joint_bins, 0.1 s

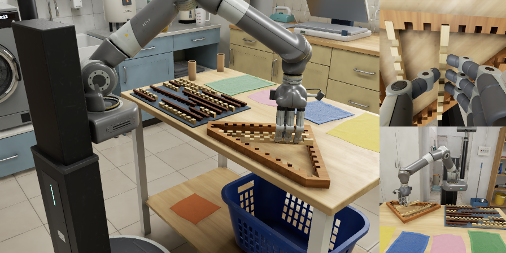R joints 28 45 -35 83 3 70 58, 432 -504 68, -8 -4 -100, -81 -58 9, 8, tips 0 -17 176, 30 15 178, 0 14 178, -30 14 179. Torso joints 753. Base. Camera -572 -1050 612, 65 64 -42, 70 -72 -2

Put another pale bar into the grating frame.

128 129 128 127 129 129 127 0 128 128 128 128 128 128 128 128 128 128 128 128 128 128 128 128
